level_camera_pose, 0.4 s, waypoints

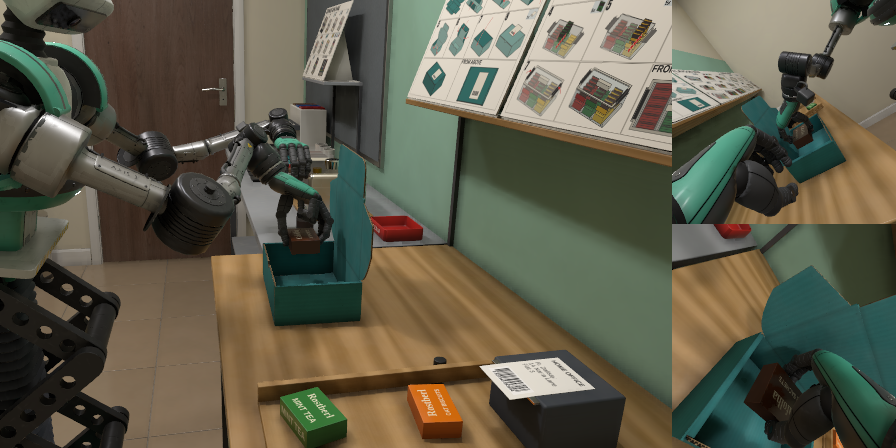R -55 354 1105, 8 93 -37, 98 -1 20, 51, tips 15 13 125, 24 79 125, 6 79 125, -10 43 56, -22 42 51. L -108 289 1331, 10 87 -49, -27 50 83, 21, tips 15 -29 124, 21 -65 125, 4 -65 125, -13 -66 122, -28 -67 109. Base. Camera 459, 1 28 96, 100 -3 0
R486589526508593463598499520051t500500500i500500500m500500500r500500500l500500500 L473572583510587451473550583021t500500500i500500500m500500500r500500500l500500500 B500500500

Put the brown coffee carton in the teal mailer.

R486601526508593463598499520036t502523496i499488498m500488497r500499500 Lt501500500
